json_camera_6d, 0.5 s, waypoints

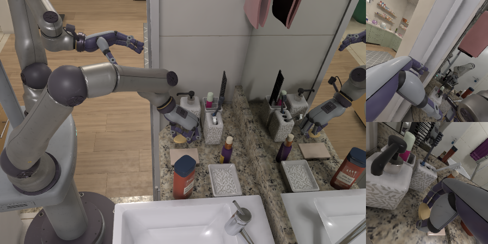R 9 53 1129, -3 70 71, 96 21 -16, 43, tips 17 11 137, 24 73 137, 5 68 138, -11 28 71. L -187 -227 1082, 78 62 -6, -56 66 -49, 106, tips 17 12 136, 28 -115 137, 5 -116 138, -18 -116 134. Camera 883, 5 -70 -71
{"right": {"position": [0.009, 0.053, 1.129], "rotation": [0.262, -0.683, 0.682, 0.965, 0.210, -0.160], "gripper": 0.043, "thumb": [0.017, 0.011, 0.137], "index": [0.024, 0.073, 0.137], "middle": [0.005, 0.068, 0.138], "ring": [-0.011, 0.028, 0.071]}, "left": {"position": [-0.187, -0.227, 1.082], "rotation": [0.272, -0.417, -0.867, -0.565, 0.660, -0.495], "gripper": 0.106, "thumb": [0.017, 0.012, 0.136], "index": [0.028, -0.115, 0.137], "middle": [0.005, -0.116, 0.138], "ring": [-0.018, -0.116, 0.134]}}

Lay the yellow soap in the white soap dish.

{"right": {"position": [0.077, 0.094, 1.038], "rotation": [0.674, -0.499, 0.545, 0.737, 0.506, -0.449], "gripper": 0.028, "thumb": [0.017, 0.026, 0.136], "index": [0.025, 0.070, 0.136], "middle": [0.005, 0.060, 0.135], "ring": [-0.011, 0.028, 0.070]}, "left": {"position": [-0.187, -0.227, 1.082], "rotation": [0.273, -0.416, -0.867, -0.565, 0.661, -0.495], "gripper": 0.106, "thumb": [0.017, 0.012, 0.136], "index": [0.028, -0.115, 0.137], "middle": [0.005, -0.116, 0.138], "ring": [-0.018, -0.116, 0.134]}}
